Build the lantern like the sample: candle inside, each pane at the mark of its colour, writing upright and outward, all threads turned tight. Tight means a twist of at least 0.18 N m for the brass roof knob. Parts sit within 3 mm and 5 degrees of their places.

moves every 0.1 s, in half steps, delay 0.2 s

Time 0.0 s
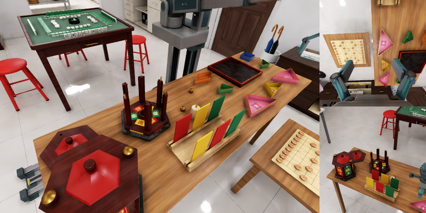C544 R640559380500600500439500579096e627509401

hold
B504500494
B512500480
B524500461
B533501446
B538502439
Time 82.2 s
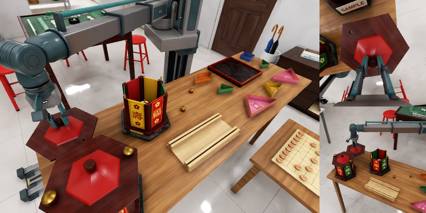C544 R420600333500600500411500454022e429545356

R612404568500424500500
R625426576500426500500
R636448583500432500500
R640462585500436500500
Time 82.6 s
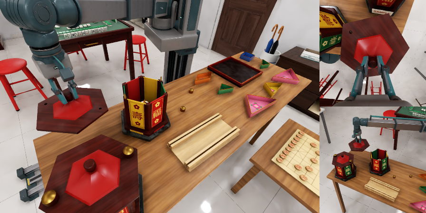C544 R434578341500600500437500422022e441526364

R641470587500442500500
R644474587502444499500
R644476587502450499500
R638480583502454499500
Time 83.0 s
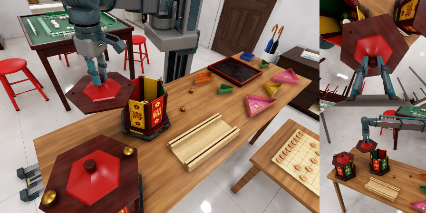C544 R457571354500600500470500404022e462519378

R618502573500460500500
R591528557499468498500
R555546533499478498500
R526548515
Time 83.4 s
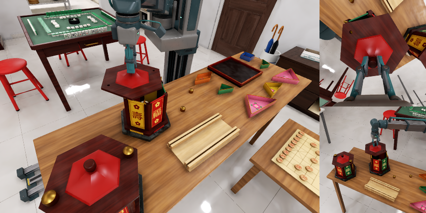C544 R480568368500600500498500400022e483517392

R508534504
hold
R500504500
hold
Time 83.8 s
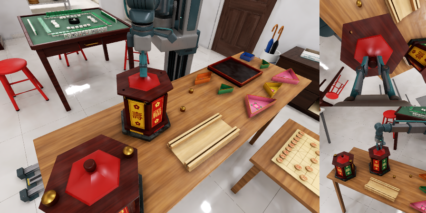C544 R487575372500600500507500400022e489524397

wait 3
R500502500
R500506500
R500510500
R500512500
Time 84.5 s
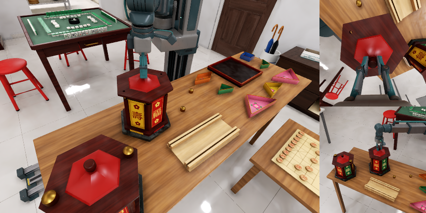C544 R487576372500600500507500400022e489525397

R500514500
R500514500
R500514500
R501514502
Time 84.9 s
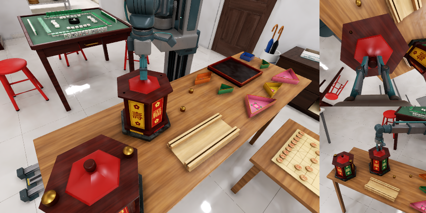C544 R487578372500600500507500400022e489527397

R501514502
R500514500
R500510500
hold
